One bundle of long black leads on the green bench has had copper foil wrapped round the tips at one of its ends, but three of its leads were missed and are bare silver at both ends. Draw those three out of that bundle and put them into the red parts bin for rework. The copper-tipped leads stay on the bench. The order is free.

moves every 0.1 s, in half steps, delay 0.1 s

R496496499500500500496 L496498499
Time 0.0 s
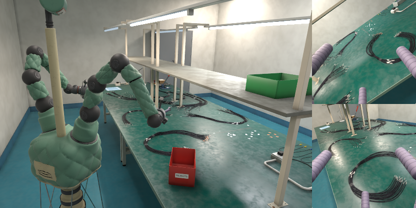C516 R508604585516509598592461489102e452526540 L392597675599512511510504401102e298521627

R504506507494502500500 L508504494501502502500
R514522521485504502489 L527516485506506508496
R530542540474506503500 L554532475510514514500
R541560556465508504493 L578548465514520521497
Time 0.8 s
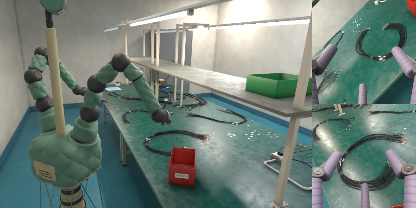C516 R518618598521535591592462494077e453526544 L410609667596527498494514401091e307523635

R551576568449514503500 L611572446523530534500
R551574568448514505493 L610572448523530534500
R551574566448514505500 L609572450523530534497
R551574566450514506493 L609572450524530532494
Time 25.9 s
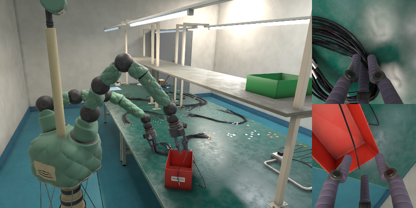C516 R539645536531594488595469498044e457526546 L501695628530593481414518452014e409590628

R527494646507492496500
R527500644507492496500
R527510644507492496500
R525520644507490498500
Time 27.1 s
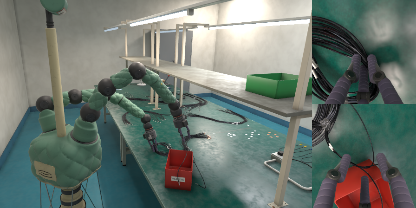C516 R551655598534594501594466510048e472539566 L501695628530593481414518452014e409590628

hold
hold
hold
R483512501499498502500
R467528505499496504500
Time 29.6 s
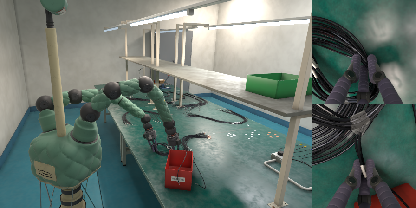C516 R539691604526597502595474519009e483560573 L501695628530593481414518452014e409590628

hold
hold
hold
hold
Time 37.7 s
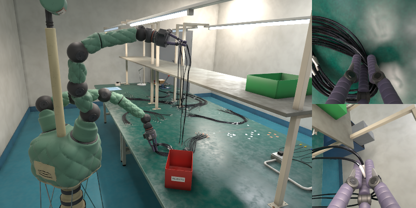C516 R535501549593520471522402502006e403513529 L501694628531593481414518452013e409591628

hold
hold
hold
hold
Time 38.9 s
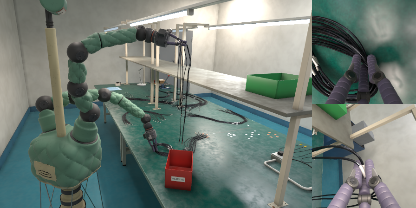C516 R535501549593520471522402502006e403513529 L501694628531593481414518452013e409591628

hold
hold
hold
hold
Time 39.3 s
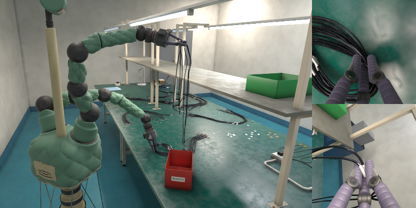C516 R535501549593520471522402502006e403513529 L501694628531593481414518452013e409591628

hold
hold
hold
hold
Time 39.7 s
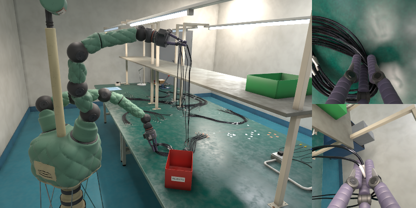C516 R535501549593520471522402502006e403513529 L501694628531593481414518452013e409591628

hold
hold
hold
hold
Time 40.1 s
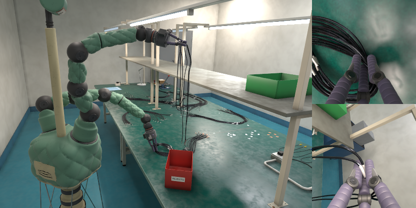C516 R535501549593520471522402502006e403513529 L501694628531593481414518452013e409591628

hold
hold
hold
hold
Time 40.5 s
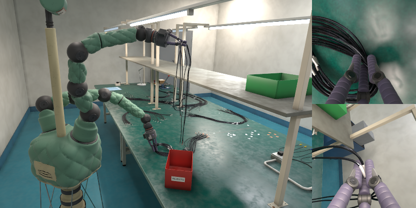C516 R535501549593520471522402502006e403513529 L501694628531593481414518452013e409591628

hold
hold
hold
hold
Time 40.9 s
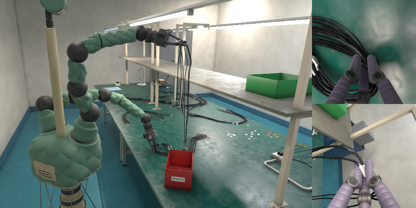C516 R535501549593520471522402502006e403513529 L501694628531593481414518452013e409591628

hold
hold
hold
hold
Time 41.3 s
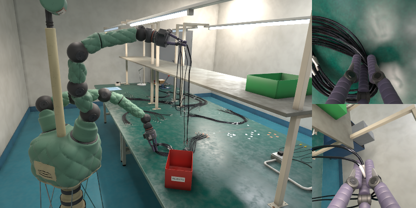C516 R535501549593520471522402502006e403513529 L501694628531593481414518452013e409591628

hold
hold
hold
hold
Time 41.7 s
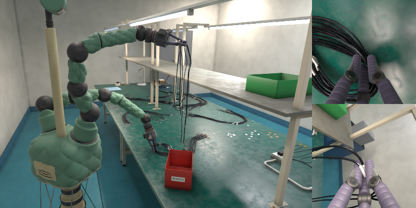C516 R535501549593520471522402502006e403513529 L501694628531593481414518452013e409591628

hold
hold
hold
hold
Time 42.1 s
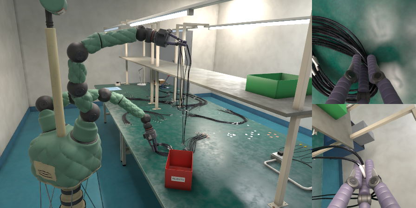C516 R535501549593520471522402502006e403513529 L501694628531593481414518452013e409591628

hold
hold
hold
hold
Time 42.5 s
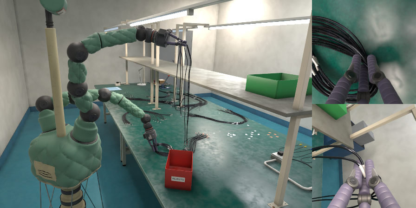C516 R535501549593520471522402502006e403513529 L501694628531593481414518452013e409591628

hold
hold
hold
hold
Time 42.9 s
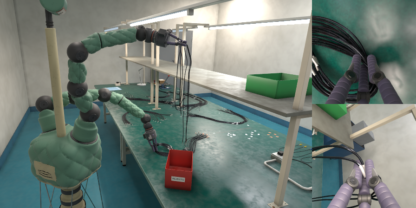C516 R535501549593520471522402502006e403513529 L501694628531593481414518452013e409591628

hold
hold
hold
hold
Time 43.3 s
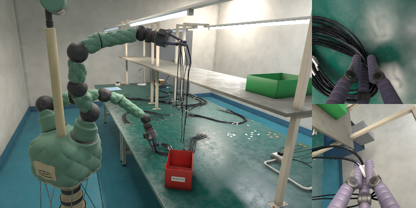C516 R535501549593520471522402502006e403513529 L501694628531593481414518452013e409591628

hold
hold
hold
hold
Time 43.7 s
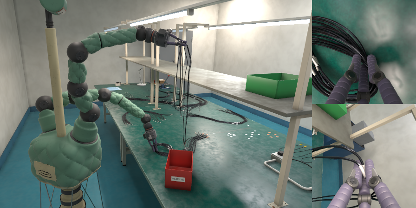C516 R535501549593520471522402502006e403513529 L501694628531593481414518452013e409591628

hold
hold
hold
hold
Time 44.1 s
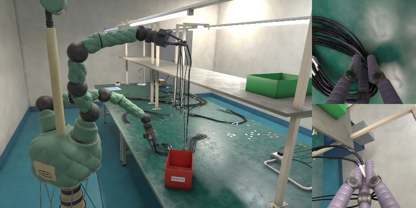C516 R535501549593520471522402502006e403513529 L501694628531593481414518452013e409591628

hold
hold
hold
hold
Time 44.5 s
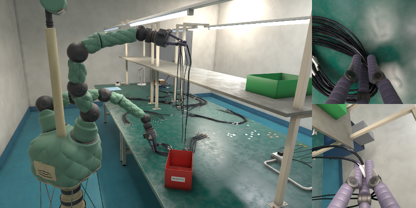C516 R535501549593520471522402502006e403513529 L501694628531593481414518452013e409591628

hold
hold
hold
hold
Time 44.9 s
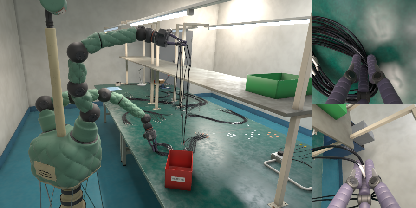C516 R535501549593520471522402502006e403513529 L501694628531593481414518452013e409591628

R496520499502500507500 L490512497501500502535
R497544497505500516500 L490510497
R497572495508500523500 L490506497
R496590493510500530500 L488502498
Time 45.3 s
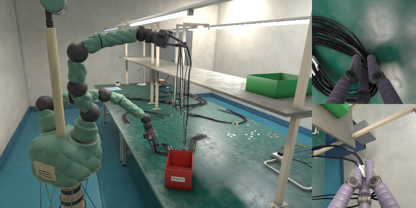C516 R535504549593523471525403502006e403513529 L501694628531593481415519452013e409590628

R496600493511500533500 L485482502
R494604492511502533500 L479462508
R494608494510502530500 L473436513
R494612494510502530500 L471422514500500500507
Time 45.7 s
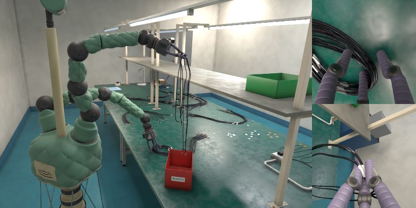C516 R536520548588540473541409497006e402512533 L499693628530594482414518452047e408587629

R495618494508500530500 L462418509
R497622497508500528500 L453416504499500502514
R497624497509500526500 L439416496
R496626499509500526500e527488527 L426414490499502502520
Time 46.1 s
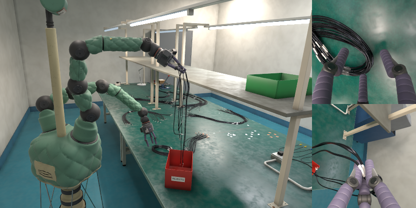C516 R536538547580555474555417492006e403511537 L494681630530594482414518452062e404574631

R496626499507500525500 L419414486
R496626499507498525500 L415416483500500500519
R498626499507498525500 L415418483
R496626499507498525500 L417422483500500500513
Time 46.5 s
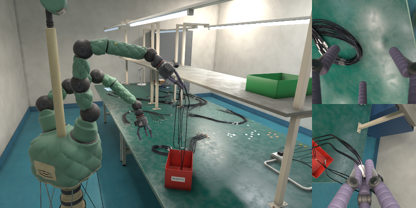C516 R536559547571566477566425489006e407509541 L482668629530594481414518452089e396557632

R498626499508500523500 L427432484
R498626501506498523500 L441446486
R498626501506498523500 L463466491
R498626499505498525500 L480480496
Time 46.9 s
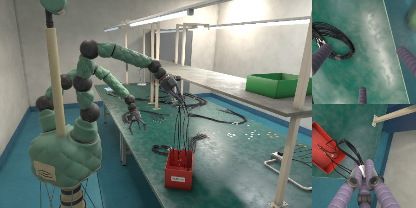C516 R536580547562576480575435487006e415510545 L471657626530594482414518452102e386543631

R498624499508498523500
R498626501508498523500
R498624501508498523500
R498626501506500523500
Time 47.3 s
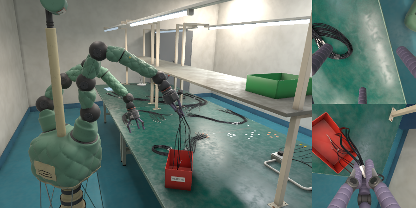C516 R536600548552584484583446486006e426512547 L469655626530594481414518452102e384541631

R498630501506500521500
R498636501505498518500
R497634503505498516500
R497626503504498514500
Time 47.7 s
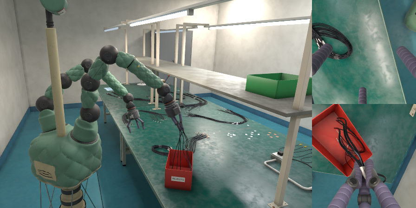C516 R537622548541590487589457485006e439517548 L469655626530594481414518452102e384541631

R497604503505500512500
R498580501503500509500
R496548499 L496496499
R498522499
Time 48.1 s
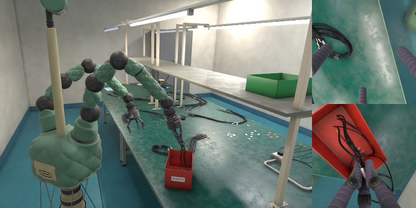C516 R537640549534593490592464485006e451524548 L469655626530594481414518452102e384541631

hold
hold
hold
hold
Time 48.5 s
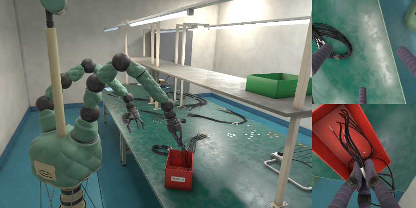C516 R537643549533594490593465485006e453525548 L468655626530594481414518452102e384541631

hold
R496496499
hold
R496498501
R498514508501498502500
R501534517501496504500
R503558526502494507500
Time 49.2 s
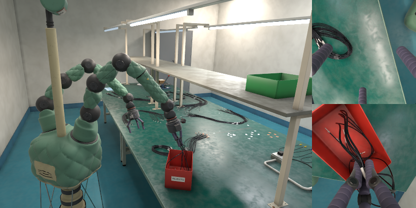C516 R537644549533594490593466485006e453526549 L468655626530594481414518452102e384541631

R505572533502492507500
R505580539502492507500
R506582544503492509500
R506584542503492511500
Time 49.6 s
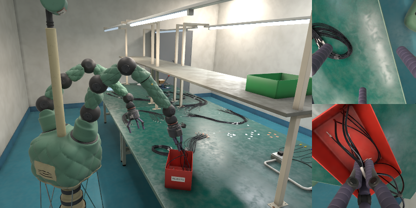C516 R538655554529595492595470488006e461532550 L469655626530594481414518452102e384541631

R505586537503492511500
R503588526503494511500
R499588516505496512500
R498578506503498511500
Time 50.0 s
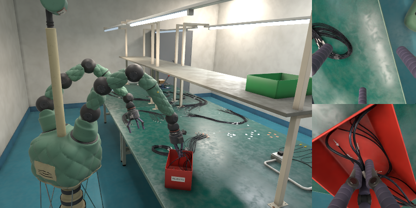C516 R539669560523597494597476492006e470541552 L469655626530594481414518452102e384541631

R498564501503498509500
R498540499
R498520499501500502500
hold
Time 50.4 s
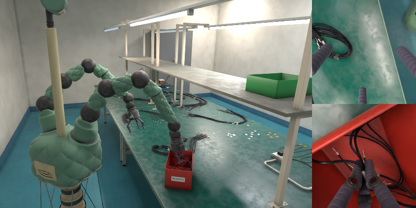C516 R539680561518598496598482492006e477549553 L469655626530594481414518452102e384541631

hold
hold
R498496499500500500529
hold
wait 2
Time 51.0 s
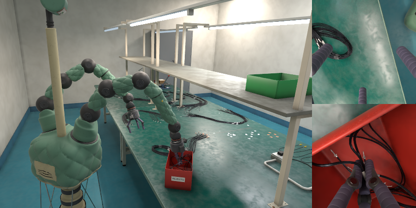C516 R539682561517598497598482492006e477550553 L469655626530594481414518452102e384541631

hold
hold
hold
hold
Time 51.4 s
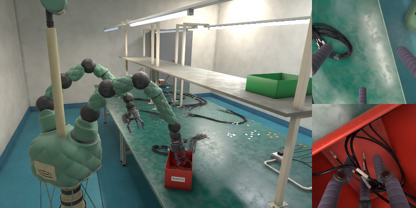C516 R539681561517598497598482492035e478550553 L469655626530594481414518452102e384541631

R496492499
R496476499
R494454498500500500504
R494430500
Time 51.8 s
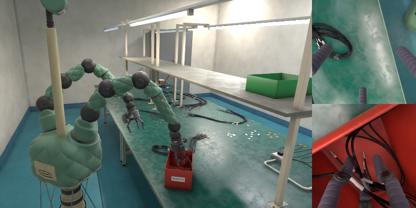C516 R539680561517598496598482492035e477550553 L469655626530594481414518452102e384541631

R491412501500500500507
R493402502
R492398500500500500511
R492396500
